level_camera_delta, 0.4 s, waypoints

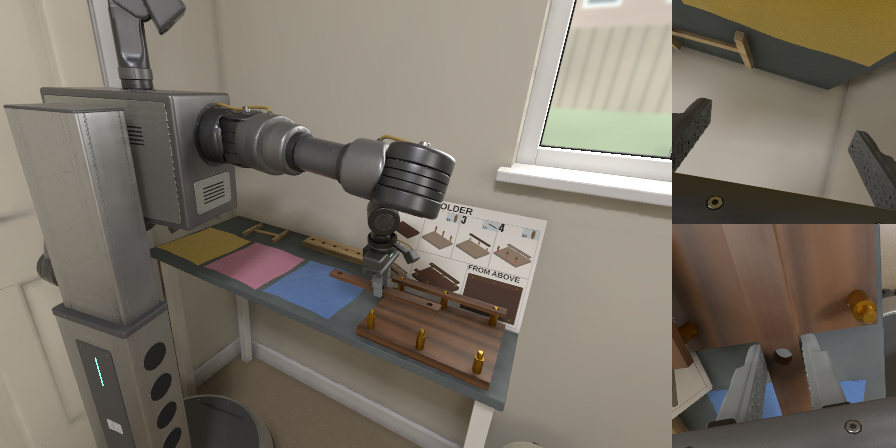R 130 473 760, 8 99 12, -53 14 -84, 28. L -474 462 1225, 44 50 75, -88 6 48, 110. Base. Camera 576, 1 37 93, 100 -3 0

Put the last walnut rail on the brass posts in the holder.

R552500406500500500473 L500500500 B500500500
